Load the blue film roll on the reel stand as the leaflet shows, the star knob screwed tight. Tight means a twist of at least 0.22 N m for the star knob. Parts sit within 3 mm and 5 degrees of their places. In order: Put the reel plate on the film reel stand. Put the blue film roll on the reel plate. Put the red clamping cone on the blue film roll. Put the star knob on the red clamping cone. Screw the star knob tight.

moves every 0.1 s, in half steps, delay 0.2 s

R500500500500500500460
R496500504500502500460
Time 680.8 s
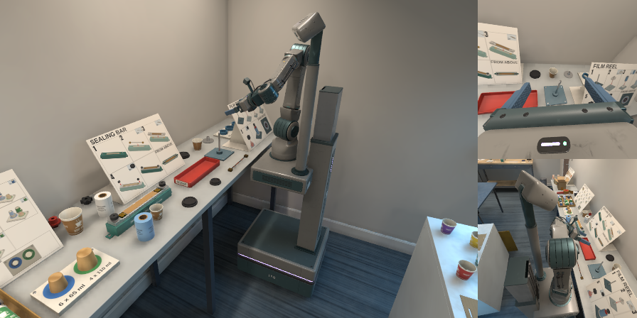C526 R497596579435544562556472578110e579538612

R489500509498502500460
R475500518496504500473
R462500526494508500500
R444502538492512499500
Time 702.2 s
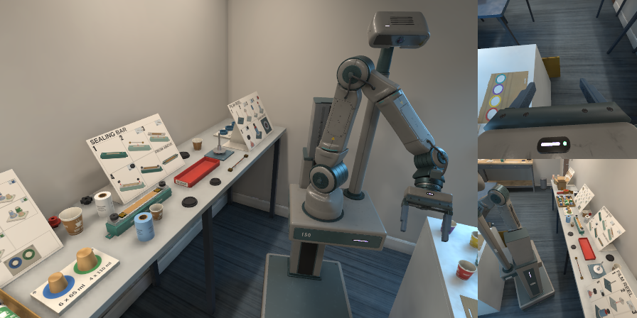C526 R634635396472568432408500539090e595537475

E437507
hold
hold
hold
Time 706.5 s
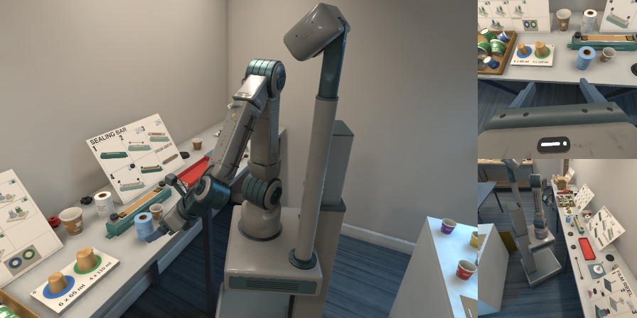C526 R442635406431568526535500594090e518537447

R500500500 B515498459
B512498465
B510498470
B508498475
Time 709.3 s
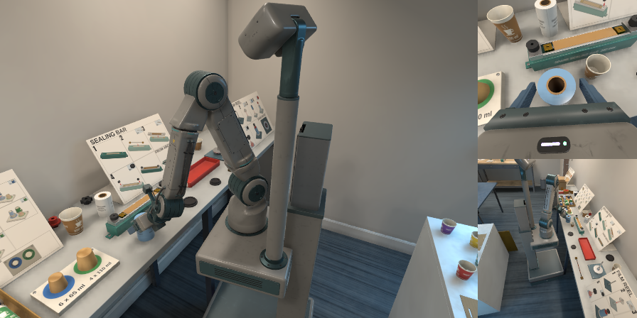C526 R418665442442568545561500579059e480545439

R500500500500500500490
R500500500500500500490
R500500500500500500490
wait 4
R500494500
R500486500
R496474501500502500500
R491462503500506500500
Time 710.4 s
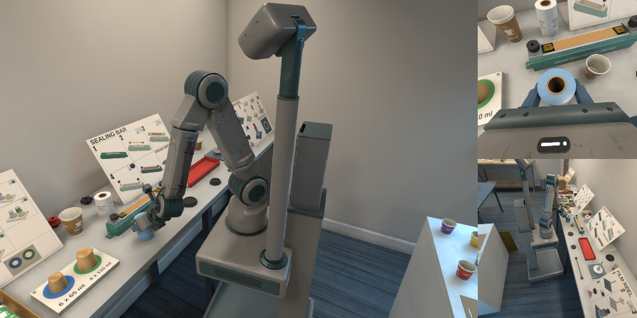C526 R418664442442568545561500579059e482544440

R484446501500510500500
R476432501501514501500
R467422504501518501500
R459416506500522500500
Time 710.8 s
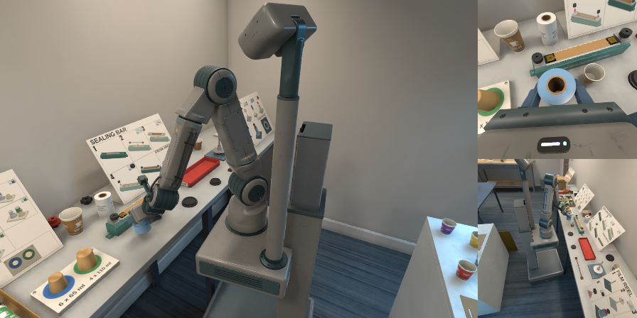C526 R415652442445567549567500575059e488541444

R456414512500526500500
R454416519500526500500
R458424532500524500500
R462436547501524501500
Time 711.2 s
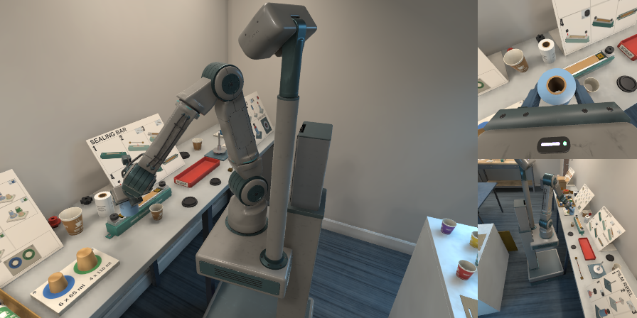C526 R405634445455568558579500561059e491540447

R468450564501522501500
R474464577500520500500
R483480589500518500500
R488492597501514501500
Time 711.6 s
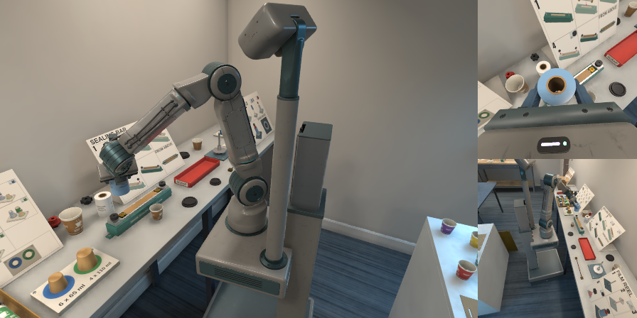C526 R398623458466568565588500547059e490540450

R494496603501514501500
R499498606500514500500
R504498605500514500500
R509500602500512500500
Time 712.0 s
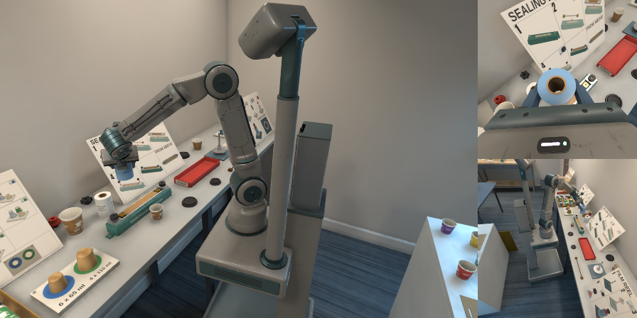C526 R396621481473568569593500537059e489540454

R515498602500512500500
R519498604501514501500
R523498602501514501500
R531500601500512500500
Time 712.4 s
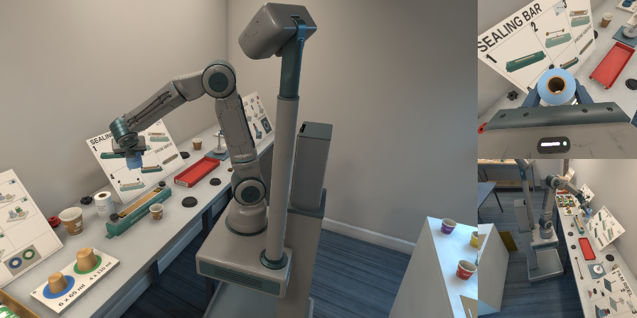C526 R399621504480568571596500527059e488540457

R536498598500514500500
R542498596500514500500
R546500594500514500500
R552498592500514500500
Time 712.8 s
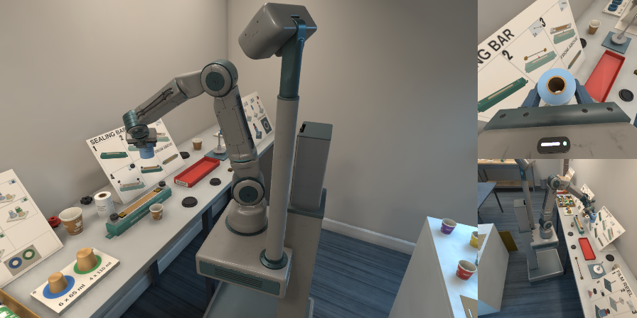C526 R406622526487568573599500517059e489540461

R555498589500516500500
R559498587501516501500
R565500585501516501500
R569500581500518500500
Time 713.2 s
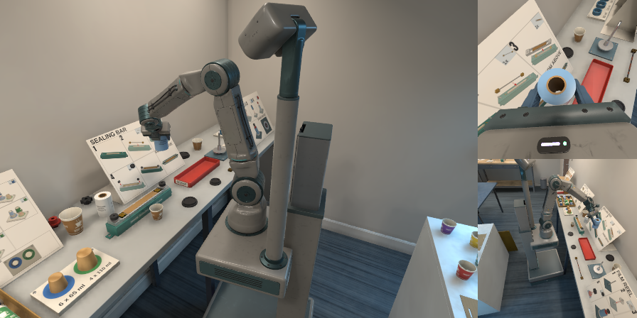C526 R418622546496568574600500506059e489540465

R572498575500518500500
R576498571501520499500
R584498564501520499500
R586500561500522500500
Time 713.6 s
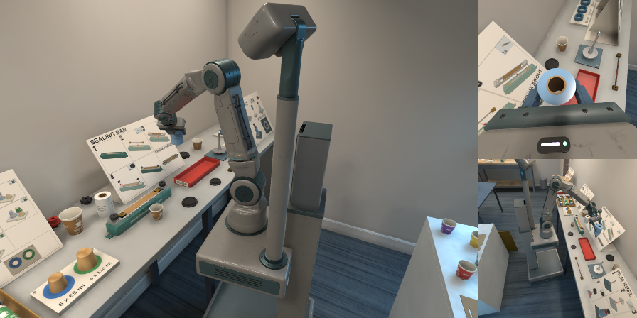C526 R434621563506567574600500492059e490540469

R588500557500524500500
R585498554500524500500
R575498552500522500500e487506515
R564498552500520500500
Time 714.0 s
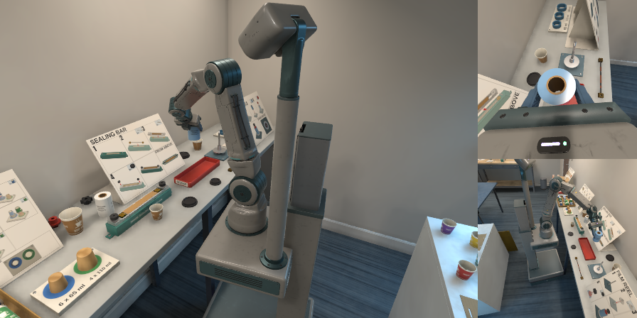C526 R453622576518568571597500475059e490541472

R544498549501518499500
R532498542501516499500
R518500530500510500500
R508498523500506500500
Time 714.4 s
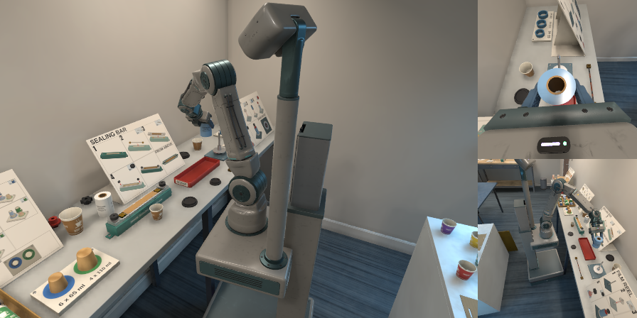C526 R464622588529567568592500461059e485543477

hold
R500500503
hold
hold
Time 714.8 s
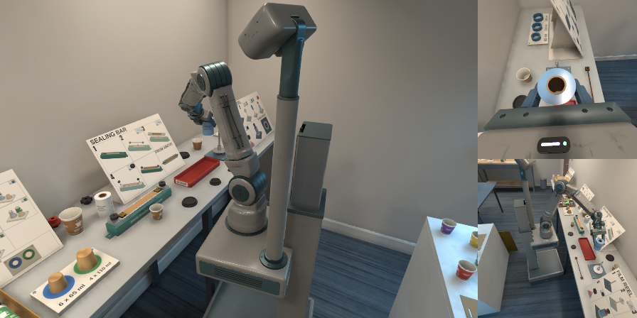C526 R465622590530568567591500459059e483544479

hold
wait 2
R505498509
R509500521
R516504537
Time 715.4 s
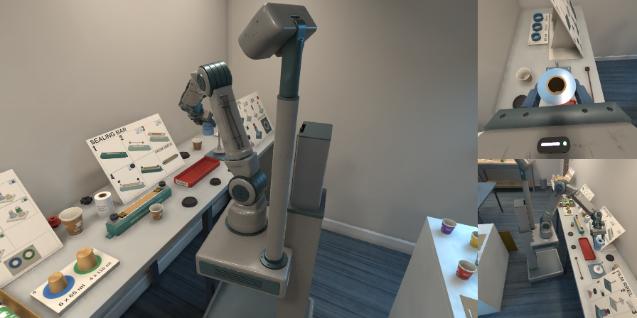C526 R466622591530567567591500459059e483544480

R522504551
R527504560
R527506563
R527506563
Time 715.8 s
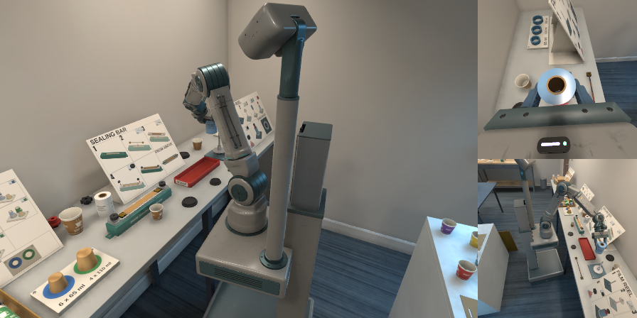C526 R470623601530568567591500459059e480547486

R528504561
R526504556
R520506544
R511516526
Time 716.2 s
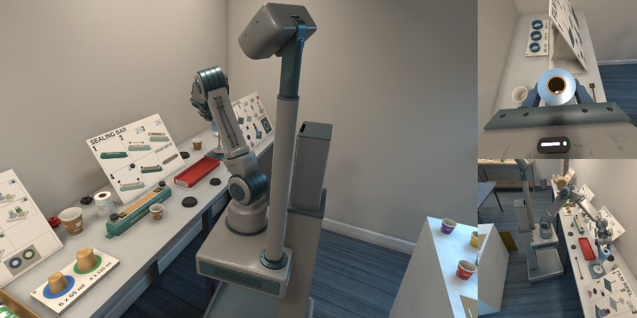C526 R476624614530568567591500459059e479551496

R505528511
R500548503
R500560500
R501566499
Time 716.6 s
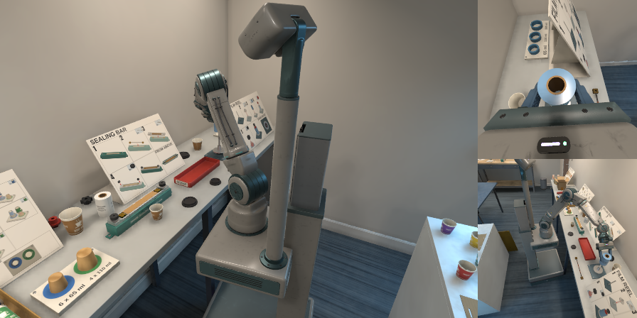C526 R477631618530568567591500459059e477555500

R501568499
R500562500
R499556499
R500544497
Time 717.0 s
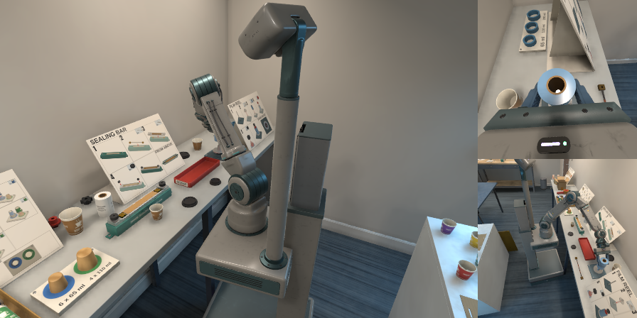C526 R477646618530568567591500459059e470560504

R499536499
R500534497
R501546499
R499546499
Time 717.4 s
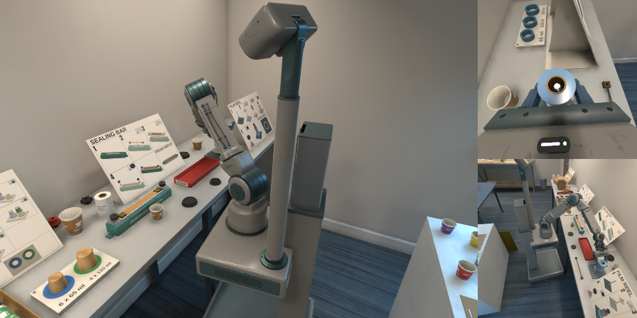C526 R478651618530567568591501459059e466563506

R501524504
R500502500
hold
hold
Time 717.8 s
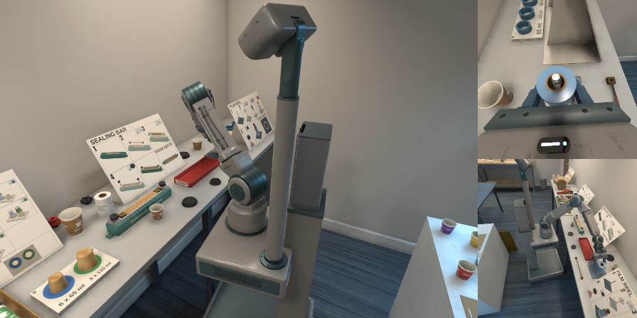C526 R477658618530568567591500459059e464567507

R500498500501500501531
hold
R500500500500500500500
hold
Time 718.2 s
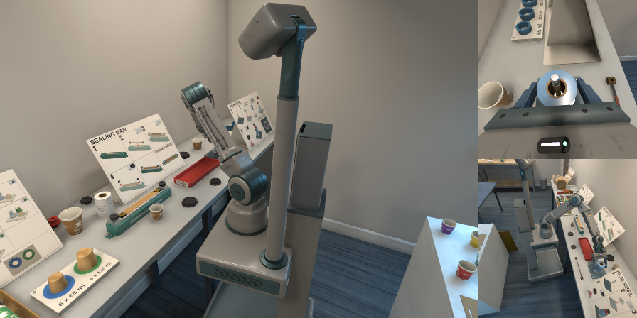C526 R477657618530567568591500459090e464566507

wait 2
R497496494
R495490489
R489480477
R485474467
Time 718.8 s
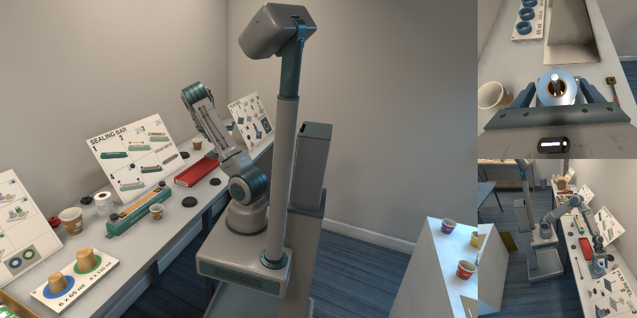C526 R477657617530568567591500459090e464566506

R477468453499496499500
R471466444499492499500
R466466436497488497500e508462437
R459470431496482496500
